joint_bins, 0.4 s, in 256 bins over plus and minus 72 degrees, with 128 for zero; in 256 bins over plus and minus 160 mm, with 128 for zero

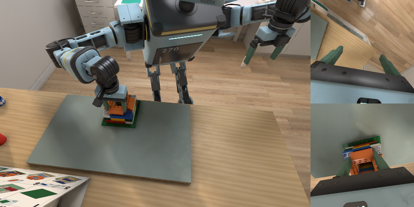R joints 111 76 -67 119 93 -102 -117, 423 -386 115, 0 -1 -100, -34 -94 1, 62. L joints 150 44 -86 106 117 -106 66, 448 206 280, 0 0 -100, 0 100 0, 110. Torso joints 333. Base. Camera 889 -331 683, -61 15 -77, 24 97 0

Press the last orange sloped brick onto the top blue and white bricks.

125 129 127 129 126 131 128 122 128 128 128 128 128 128 128 255 128 128 128 128
